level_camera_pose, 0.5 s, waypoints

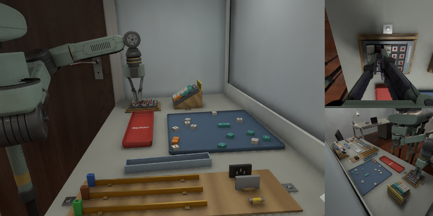R -123 239 983, 1 100 1, 100 -1 0, 6. Base. Camera 288, -2 29 96, 100 6 0
R469560496501600501600499500006 B500500500

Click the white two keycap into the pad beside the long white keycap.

R471556491500600500600500494025
